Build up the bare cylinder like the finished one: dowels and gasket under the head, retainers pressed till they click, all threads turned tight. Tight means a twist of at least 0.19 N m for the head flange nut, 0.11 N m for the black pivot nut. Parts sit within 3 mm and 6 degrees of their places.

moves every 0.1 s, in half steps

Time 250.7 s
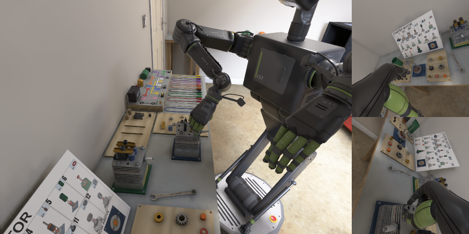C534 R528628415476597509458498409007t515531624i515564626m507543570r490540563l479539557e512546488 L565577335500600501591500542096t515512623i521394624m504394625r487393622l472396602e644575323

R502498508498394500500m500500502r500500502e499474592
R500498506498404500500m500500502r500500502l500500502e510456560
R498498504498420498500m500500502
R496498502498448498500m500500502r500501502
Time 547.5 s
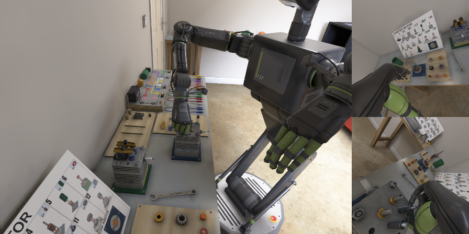C534 R510633416483598494517497402001t516536606i519559609m507545563r490541556l478541551e510552511 L565577334500600501591500542096t515512623i521394624m504394625r487393622l472396602e644575323

R490500502500512500500
R488500502
hold
R488500502500504502500
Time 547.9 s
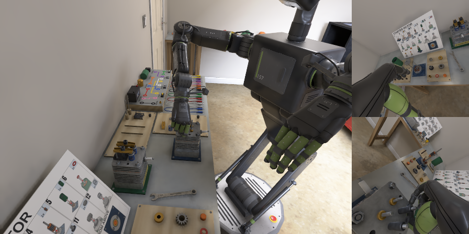C534 R510633416483598494514497401001t516536606i519559609m507545563r490543556l478542551e510552511 L566577334500600501591500542096t515512623i521394624m504394625r487393622l472396602e644575323

hold
hold
R492500502t505520486i504477484
R494500502t501505497i501494497
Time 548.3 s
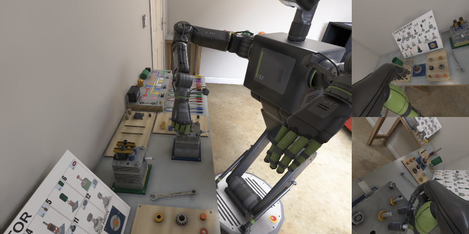C534 R510633416483598494513497401002t516535607i519559609m507545563r490543556l478542551e510552511 L566577334500600501591500542096t515512623i521394624m504394625r487393622l472396602e644575323

Rt500499500i500501500
R496500504t500497500i500504500
Rt500493500i499507500m500500501r500499501l500500501
Rt500491502i498508500m500499505r500498504l501498503
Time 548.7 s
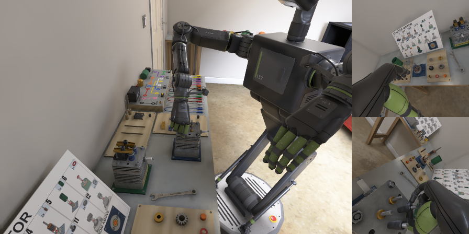C534 R509633417482598495512497401009t516531606i519563608m507545563r490542556l478542552e510552511 L565577334500600501591500542096t515512623i521394624m504394625r487393622l472396602e644575323

Rt501495500i498505499m500498507r500499505l500499504
Ri499502500m500498508r500499505l500499504
Ri500499500m500500506r500499506l500499505
Ri500499500r500499505l501499504
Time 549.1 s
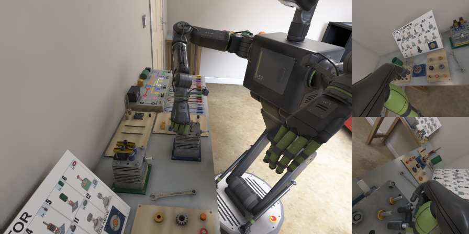C534 R509633416482598495512497401013t517527606i518567608m507543572r490540563l478540557e510552511 L565577334500600501591500542096t515512623i521394624m504394625r487393622l472396602e644575323

Rm500501502r500500502l501500502
Rr500500502l501500501
Rl500499501
Rl500499501
R502494502
R502480502
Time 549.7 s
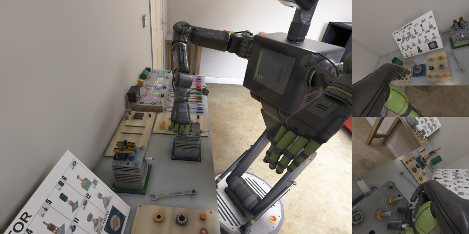C534 R509632416482598495512497401013t517527606i517566608m507544574r490540566l479539560e510552511 L565577334500600501591500542096t515512623i521394624m504394625r487393622l472396602e644575323

R502466502
R500458502
R500460504e506472504
R500474504
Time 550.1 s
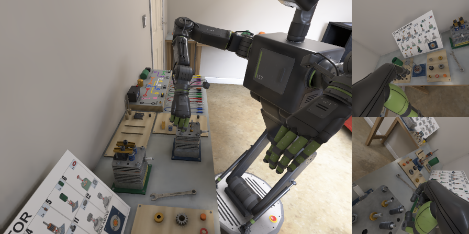C534 R509624416482598495512497401013t517527606i517566608m507544574r490540566l479539560e512547513 L565577334500600501591500542096t515512623i521394624m504394625r487393622l472396602e644575323

R502490502
hold
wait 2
Rt501498505i499504506
Rt501488514i498516515
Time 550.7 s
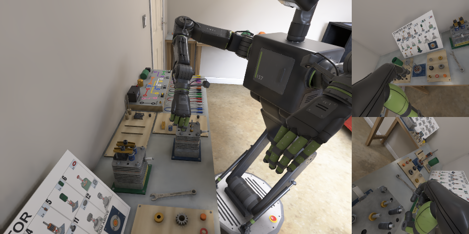C534 R509624416482598495512497401014t517527607i517567609m507544574r490540566l479539560e512547513 L565577334500600501591500542096t515512623i521394624m504394625r487393622l472396602e644575323

Rt501473517i498530516
Rt499466511i499533508
Rt498473503
Rt497485499
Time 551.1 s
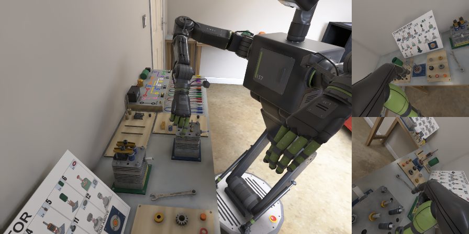C534 R509624416482598495512497401065t517494624i515603624m507544574r490540566l479539560e512547513 L565577334500600501591500542096t515512623i521394624m504394625r487393622l472396602e644575323

hold
Ri500501500
hold
hold
hold
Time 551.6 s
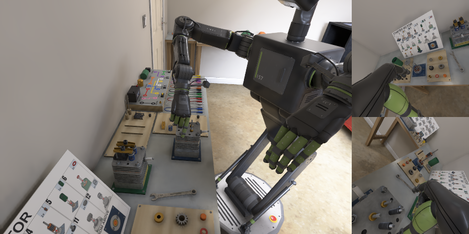C534 R509624416482598495512497401072t515488623i515606624m507544574r490540566l479539560e512547513 L565577334500600501591500542096t515512623i521394624m504394625r487393622l472396602e644575323

R496482508500504500500t500510502i500495502
R491470516498512498500t500517502i500489502
R473480539498528496500t500516501i500489501
R454500562498544496500t500511500i500487500
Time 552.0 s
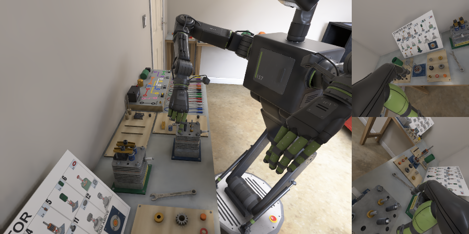C534 R506620420483599496501496400052t515503625i515595626m507544574r490540566l479539560e513545518 L565577334500600501591500542096t515512623i521394624m504394625r487393622l472396602e644575323

R442512576498556496500t500510500i500489500
R437518582496562494500t500514500i500488500
R435520584496564494500t500512500i500488500
R435520582498564494500t500503500i500489500e515526546
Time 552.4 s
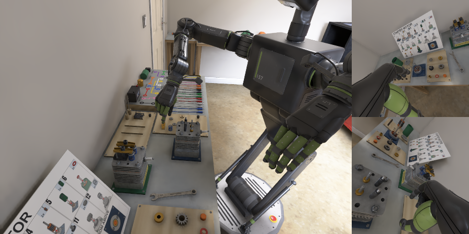C534 R492624437487599500458494409031t515517625i515581625m507544574r490540566l479539560e516552532 L565577335500600501591500542096t515512623i521394624m504394625r487393622l472396602e644575323

R435520582498566494500t500501500i500495500e515520540
R437520582496564496500t500502500i500496500e515520534
R437520584498564496500e513518528
R437520584498564494500t500503499i500494499e509516518
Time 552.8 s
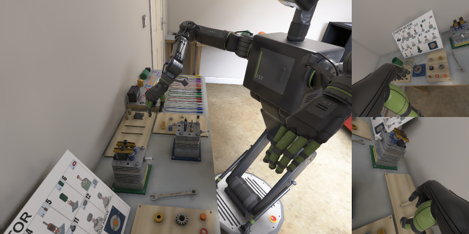C534 R478629455492600503420495440025t515519625i515574626m507544574r490540566l479539560e520556540 L565577335500600501591500542096t515512623i521394624m504394625r487393622l472396602e644575323

R435520582496564494500t500501500i500499500e506516514
R435522584498564496500i500501500e502510504
R437520582498562496500
R435518582498562494500
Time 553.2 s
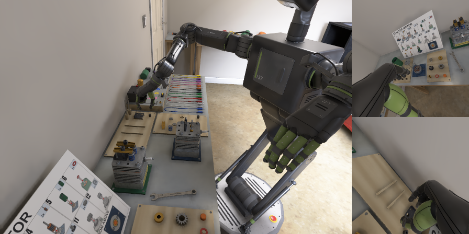C534 R463634473498600503401498484024t515520625i515573625m507544574r490540566l479539560e521559542 L565577335500600501591500542096t515512623i521394624m504394625r487393622l472396602e644576323

R435520582498564494500
R440524578498560496500
R460538551498540498500
R481554529500522500500e485516476
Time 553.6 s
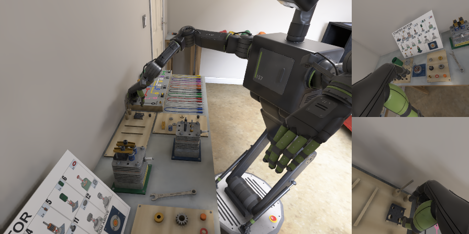C534 R451640489503600500403503525024t515520625i515574625m507544574r490540566l479539560e519562539 L565577335500600501591500542096t515512623i521394624m504394625r487393622l472396602e644576323

R494550510500508500500e489514478
R500534502
R502518500
hold
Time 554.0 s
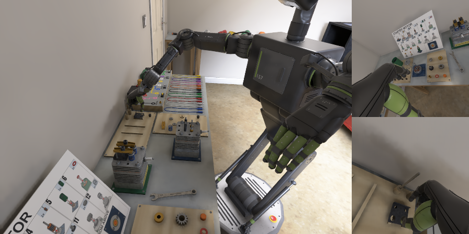C534 R450649490503600500404503529024t515520625i515574625m507544574r490540566l479539560e518565536 L565577335500600501591500542096t515512623i521394624m504394625r487393622l472396602e644575323

R502498500
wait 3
R502498500
hold
hold
R502498500
hold
hold
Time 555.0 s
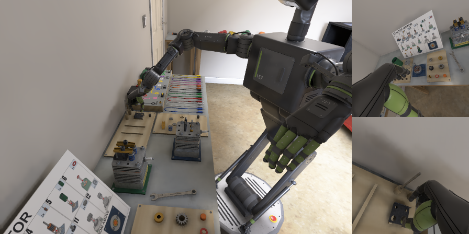C534 R450649489503600500404503529024t515520625i515574625m507544574r490540566l479539560e517565536 L565577335500600501591500542096t515512623i521394624m504394625r487393622l472396602e644575323

R502508500
R504520500500498498500
R502524500
R502520500
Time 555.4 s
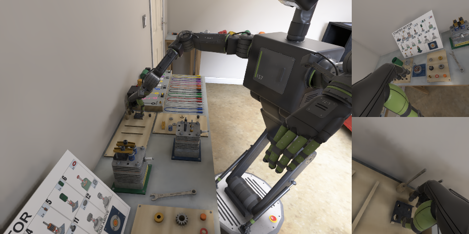C534 R450653489504600500404504528024t515520625i515574625m507544574r490540566l479539560e517567535 L565577335500600501591500542096t515512623i521394624m504394625r487393622l472396602e644575323

R502512500
hold
hold
hold
Rt500513500i500488500
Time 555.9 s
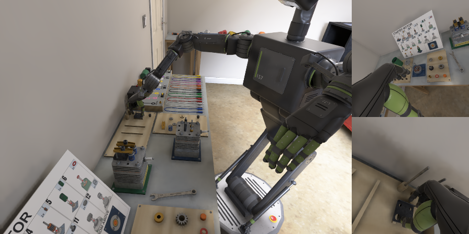C534 R450655489504600500404504528024t515520625i515574625m507544574r490540566l479539560e517568534 L565577335500600501591500542096t515512623i521394624m504394625r487393622l472396602e644575323

hold
Rt500509500i500491500
Rt500507498i501494498r500500499l500500499
Rt500500499i500499500r499500500l501500500
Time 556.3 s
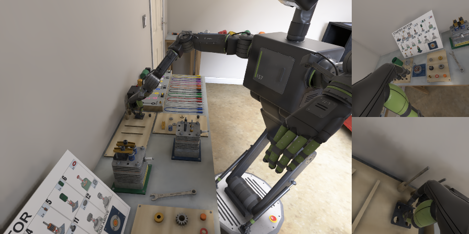C534 R450655489504600500404504528005t515533624i516561625m507544574r490540566l478539559e517568534 L565577335500600501591500542096t515512623i521394624m504394625r487393622l472396602e644575323

Rt500508498i501492498m500500499r500500499l500500499
Rt501514496i502486496m500500497r500500497l501500498
Rt502519493i503481492
Ri503486494m500500497r500500497l501501497
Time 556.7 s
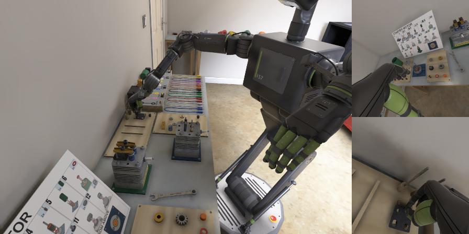C534 R450654489504600500404504528000t516543621i517550622m507544571r490540563l479539557e517568534 L565577335500600501591500542096t515512623i521394624m504394625r487393622l472396602e644575323

Rt499488503i498512504m500500502r500500502l500500502
R502502502r500500502l500500502
R502504502m500500504
Rr500500501l500500501
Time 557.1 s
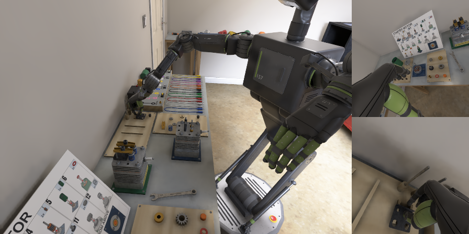C534 R450655489504600500404504528006t515532624i515562626m507544574r490540565l479539559e517568534 L565577335500600501591500542096t515512623i521394624m504394625r487393622l472396602e644575323

R502500500t500499500r500500501
hold
Rt500501500
hold
Rt500503500i500496500
Rt500504500
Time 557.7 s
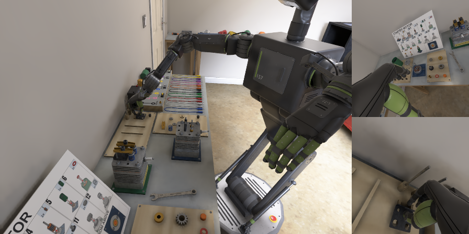C534 R450655489504600500404504528004t515533624i515561626m507544575r490540566l479539559e517568534 L565577335500600501591500542096t515512623i521394624m504394625r487393622l472396602e644575323

Ri501495500
Rt500503500i501495500
Rt500503500i501495500
Rt500503500i500494499
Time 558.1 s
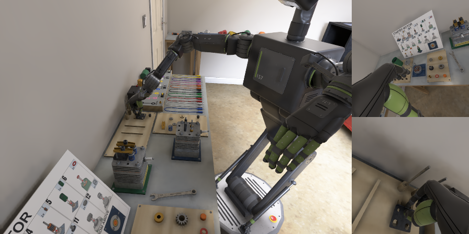C534 R450655489504600500404504528000t515537624i516555626m507544575r490540566l479539559e517568534 L565577335500600501591500542096t515512623i521394624m504394625r487393622l472396602e644575323

Rt500503500i500495499
Rt500504500i500498500
Rt500504500
Rt501504499i501495498m500500499
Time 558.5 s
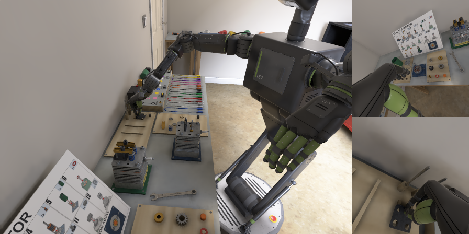C534 R450655489504600500404504528000t515539625i516554626m507544575r490540566l479539559e517568534 L565577335500600501591500542096t515512623i521394624m504394625r487393622l472396602e644575323

Rt502511496i503486494m500500497r500500498l500500498
Rt502518492i504479490r500500497l501500497
Rt502520491i504479490m500500497
Rm500500497r500500497l501501497
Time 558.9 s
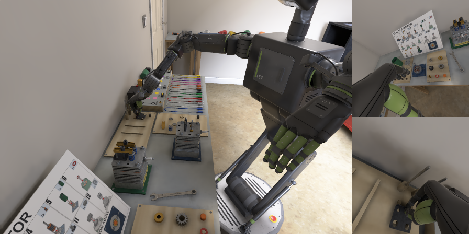C534 R450655489504600500404504528000t515540624i517551625m507544571r490540563l479539557e517568534 L565577335500600501591500542096t515512623i521394624m504394625r487393622l472396602e644575323

R502494502m500500497r500500497
R502486502t503519492m500500497l500500498
R500480500m500500497r500500497l500500498
R500480500
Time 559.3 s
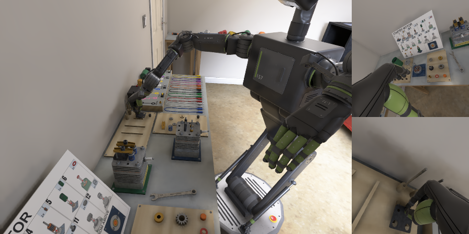C534 R450653489504600500404504528000t515540624i517551625m507544567r490540560l479540554e517567535 L565577335500600501591500542096t515512623i521394624m504394625r487393622l472396602e644575323

R502478500m500500497r500501497l500501498
R502472502
R502476502m500500497l500501498
R502486502m500501498r499501499
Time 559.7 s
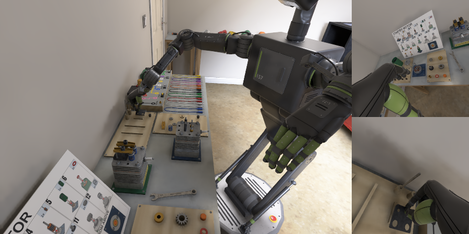C534 R450648489504600500404504528000t515540624i517551625m507544564r490541557l479541552e518565536 L565577335500600501591500542096t515512623i521394624m504394625r487393622l472396602e644575323

hold
hold
Rm500500499r500501499l500501500
R502490500
R504476498
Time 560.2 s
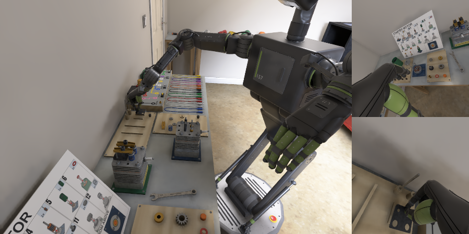C534 R450647489504600500404504528000t515540624i517551625m507545563r490542556l478542551e518565536 L565577335500600501591500542096t515512623i521394624m504394625r487393622l472396602e644575323

R514464488
R527460473e500478500 Le496500500
R541458457500498500500e498474494
R554458440
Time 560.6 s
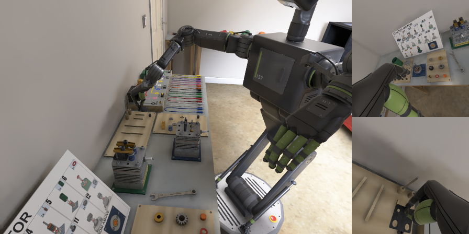C534 R457639482504600500404504527000t515540624i517551625m507545563r490542556l478542551e518561537 L565577335500600501591500542096t515512623i521394624m504394625r487393622l472396602e644575323

R560460434
R562458430498498500500
R564460430
R564460430e485478462
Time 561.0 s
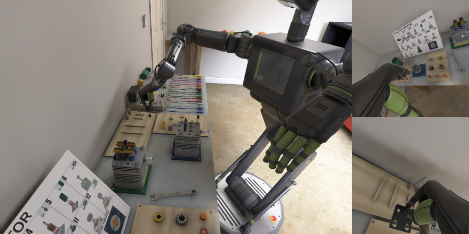C534 R470630467503600499404504526000t515540624i517551625m507545563r490542556l478542551e516558533 L565577335500600501591500542096t515512623i521394624m504394625r487393622l472396602e644575323

R564458430498500498500e485476458
R564458432e484480452
R564460432498498500500e486478450
R562458432t504520492i504480491r500501499
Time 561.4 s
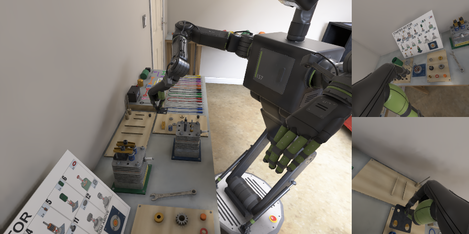C534 R484622451503600498403504525000t515540624i517551625m507545563r490542556l478542551e513553523 L565577334500600501591500542096t515512623i521394624m504394625r487393622l472396602e644575323

R562460434
R564458432498498498500
R562460432
R560462434e498474426
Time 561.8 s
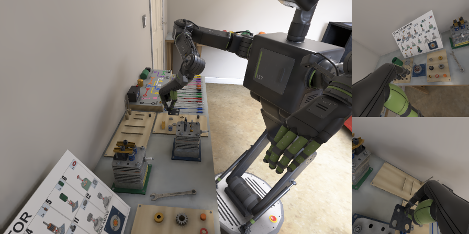C534 R498613436504600497403505525000t515540624i517551625m507545563r490543556l478542551e511549509 L565577334500600501591500542096t515512623i521394624m504394625r487393622l472396602e644575323

R552474444
R541490457498498500500
R525510475
R512524492
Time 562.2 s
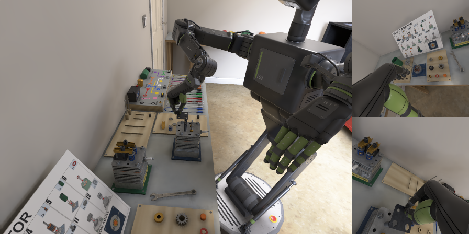C534 R506613427504600496403505524000t515540624i517551625m507545563r490543556l478542551e511547497 L565577334500600501591500542096t515512623i521394624m504394625r487393622l472396602e644575323

R502524502
hold
hold
R502498502
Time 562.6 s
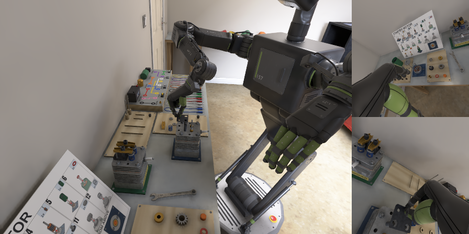C534 R506615428504600496403505524000t515540624i517551625m507545563r490543556l478542551e510549497 L565577334500600501591500542096t515512623i521394624m504394625r487393622l472396602e644575323

hold
R502502502
R500506504
R500510504
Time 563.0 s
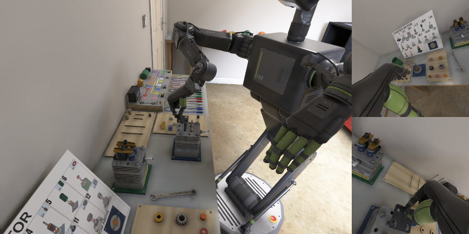C534 R506617428504600496403505524000t515540624i517551625m507545563r490543556l478542551e510549497 L565577334500600501591500542096t515512623i521394624m504394625r487393622l472396602e644575323

R500514504
R502512504
R502508504
R502506502
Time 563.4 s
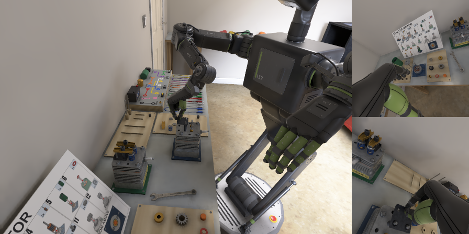C534 R506619428504600496403505524000t515540624i517551625m507545563r490543556l478542551e510551496 L565577334500600501591500542096t515512623i521394624m504394625r487393622l472396602e644575323

R500508502
R500510504
R500514504
R502518502
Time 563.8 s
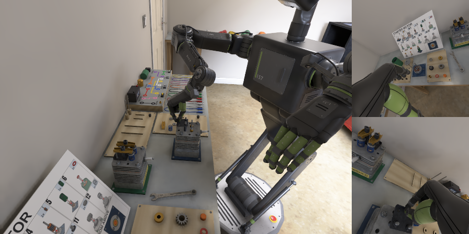C534 R505622428504600496403505524000t515541624i517551625m507545563r490543555l478542551e510553496 L565577334500600501591500542096t515512623i521394624m504394625r487393622l472396602e644575323

R502518502
R502520502e500508492
R502518502e500506494
R502516502e500508494
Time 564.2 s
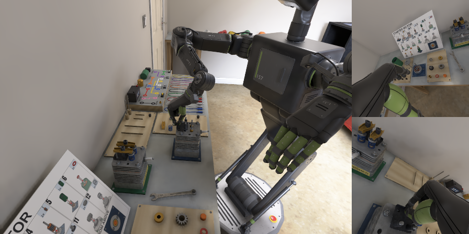C534 R506627428504600496403505524000t514541624i517551625m507545563r490543555l478542551e510555495 L565577334500600501591500542096t515512623i521394624m504394625r487393622l472396602e644575323

R502512504
R500508504t505519492
hold
hold
